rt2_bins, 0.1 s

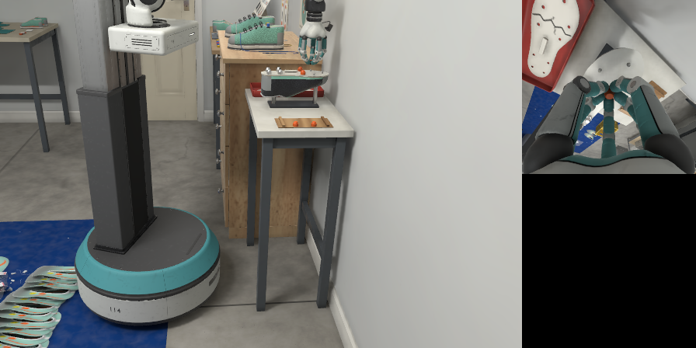R 603 300 1000, 1 0 -100, 5 -100 0, 14, tips 0 -14 145, 15 -5 146, 9 13 145, -9 12 146, -14 -5 145. Camera 830 -1531 1379, -20 88 -43, 97 23 3

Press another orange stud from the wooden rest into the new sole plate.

0 127 134 123 128 128 126 255 128 128 128 128 128 128 128 128 128 128 128 128 128 128 128
